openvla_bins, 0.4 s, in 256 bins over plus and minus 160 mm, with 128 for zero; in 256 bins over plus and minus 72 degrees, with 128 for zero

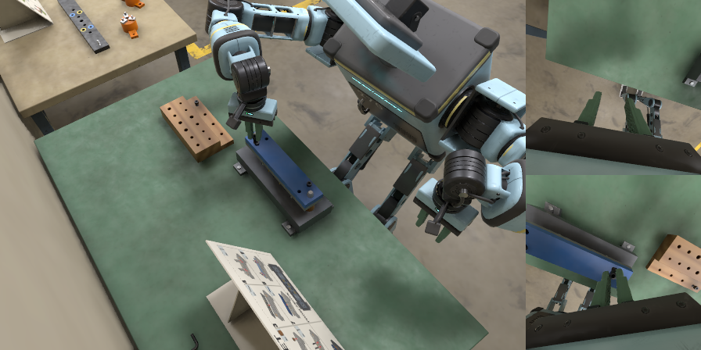R -21 -105 1115, 3 56 83, -96 -21 18, 11. L 370 119 942, 3 57 82, -65 -61 45, 42. Base. Camera 1028, -3 -57 -82

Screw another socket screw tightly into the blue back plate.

174 177 93 127 114 108 0 128 128 128 128 128 128 98 128 128 128
